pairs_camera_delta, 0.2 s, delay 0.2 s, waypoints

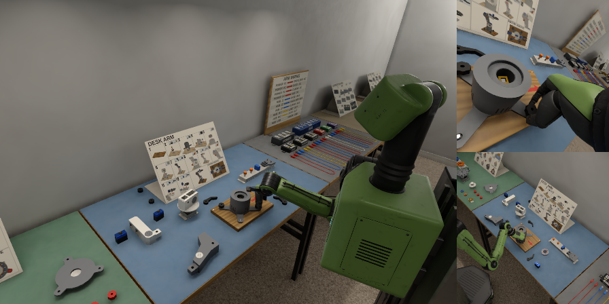R 134 241 1253, -6 88 47, -1 -47 88, 10, tips 12 29 125, 18 62 126, 6 45 69, -10 42 61. Base. Camera 826, 6 -88 -46

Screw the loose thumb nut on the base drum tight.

position x=+0 y=+0 z=+0 rotation rx=-0.1 ry=+0.4 rz=+0.2 grip=-10 thumb thumb_x=+4 thumb_y=+0 thumb_z=+0 index index_x=-3 index_y=+1 index_z=+0 middle middle_x=+0 middle_y=+0 middle_z=-1 ring ring_x=+0 ring_y=+0 ring_z=-1
